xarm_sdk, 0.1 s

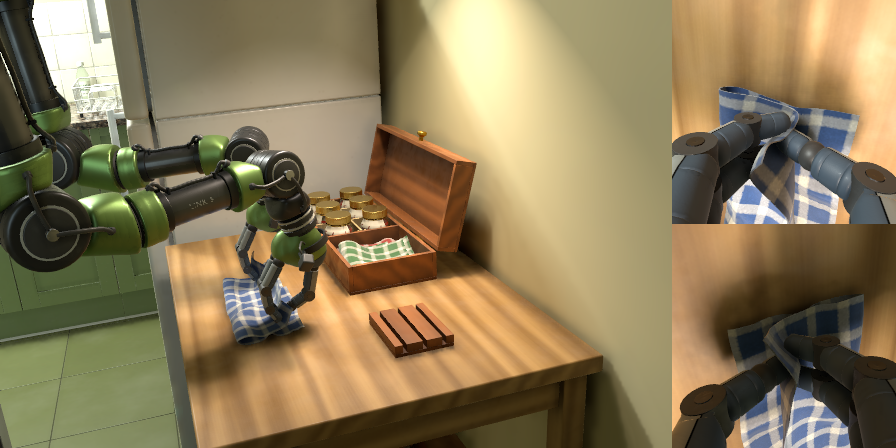R 437 -87 31, -34 0 -94, -94 0 34, 0, tips 0 1 142, 12 9 145, -12 7 145. L 429 100 31, -34 0 -94, 94 -1 -34, 0, tips 0 3 141, 12 -4 143, -12 -4 144. Base. Camera 263 -1073 522, 26 91 -33, 95 -29 -7
right.set_servo_cartesian([436.8, -86.6, 31.2, 160.0, 0.1, -90.3])
right.set_gripper_position(0)
right.move_thumb(0.0, 0.9, 142.5)
right.move_index(11.5, 8.7, 145.0)
right.move_middle(-11.5, 7.5, 144.8)
left.set_servo_cartesian([428.5, 99.9, 31.2, -160.1, 0.0, 89.5])
left.set_gripper_position(0)
left.move_thumb(0.0, 3.3, 141.2)
left.move_index(11.5, -4.3, 143.2)
left.move_middle(-11.5, -4.1, 143.6)
base.move(0.0, 0.0, 0.0)

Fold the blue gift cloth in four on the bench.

right.set_servo_cartesian([435.5, -86.6, 30.6, 160.0, 0.1, -90.3])
right.set_gripper_position(2)
right.move_thumb(0.0, 22.6, 126.8)
right.move_index(11.5, -11.0, 135.3)
right.move_middle(-11.5, -12.0, 134.8)
left.set_servo_cartesian([420.8, 100.0, 31.6, -160.1, 0.0, 89.5])
left.set_gripper_position(3)
left.move_thumb(0.0, -14.8, 129.7)
left.move_index(11.5, 9.5, 136.1)
left.move_middle(-11.5, 12.6, 135.0)
base.move(0.1, 0.0, 0.0)
